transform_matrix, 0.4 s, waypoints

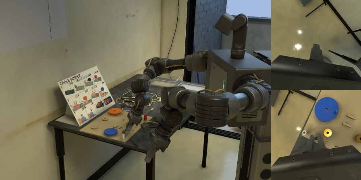R 539 -274 40, 43 2 -90, 6 -100 0, 13. L 507 291 202, 42 0 -91, 0 -100 0, 0. Base. Camera 699 1454 925, -11 -93 -34, -99 12 0
right matrix: 0.902 0.058 0.427 0.539 0.052 -0.998 0.025 -0.274 0.428 0.000 -0.904 0.040; gripper: 0.013
left matrix: 0.908 0.002 0.419 0.507 0.000 -1.000 0.004 0.291 0.419 -0.003 -0.908 0.202; gripper: 0.000
base: 0.000 0.000 0.000

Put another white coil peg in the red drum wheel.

right matrix: 0.903 0.017 0.429 0.532 0.015 -1.000 0.008 -0.284 0.429 0.000 -0.903 0.069; gripper: 0.000
